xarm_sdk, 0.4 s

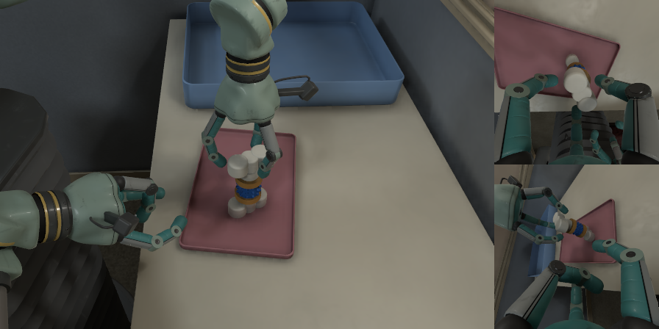R 395 71 131, 64 64 -42, -29 -30 -91, 51, tips 0 28 102, 31 18 147, -31 18 147. L 490 180 125, 3 -9 -100, 73 -67 8, 64, tips 0 40 146, 35 -20 146, -35 -20 147. Camera 553 -290 594, -9 69 -72, 99 16 3
right.set_servo_cartesian([395.4, 71.3, 130.9, -115.1, -0.3, -44.7])
right.set_gripper_position(303)
right.move_thumb(0.0, 28.3, 102.4)
right.move_index(31.2, 17.9, 146.5)
right.move_middle(-31.1, 17.6, 146.7)
left.set_servo_cartesian([490.3, 180.5, 124.6, 175.3, 2.4, 47.3])
left.set_gripper_position(384)
left.move_thumb(0.0, 39.9, 146.3)
left.move_index(34.7, -20.3, 146.1)
left.move_middle(-34.7, -20.3, 146.7)

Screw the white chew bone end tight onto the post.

right.set_servo_cartesian([395.3, 71.1, 131.0, -115.1, -0.3, -44.7])
right.set_gripper_position(304)
right.move_thumb(0.0, 28.6, 102.1)
right.move_index(31.5, 18.0, 146.6)
right.move_middle(-31.0, 17.1, 147.5)
left.set_servo_cartesian([483.9, 181.5, 168.4, 174.0, 1.2, 47.3])
left.set_gripper_position(380)
left.move_thumb(0.0, 40.6, 146.2)
left.move_index(34.8, -20.3, 146.0)
left.move_middle(-34.7, -20.1, 146.5)
